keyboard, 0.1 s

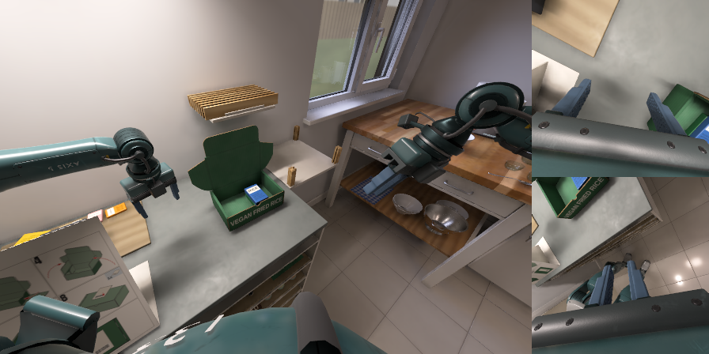R 245 281 296, -40 91 10, 89 36 28, 22. L -312 404 362, -12 99 8, 64 2 77, 85. Base. Head 12 40. Camera 558, 0 64 77, 100 0 0

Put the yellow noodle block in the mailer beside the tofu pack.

L> a26 f1 s3 q3 j1
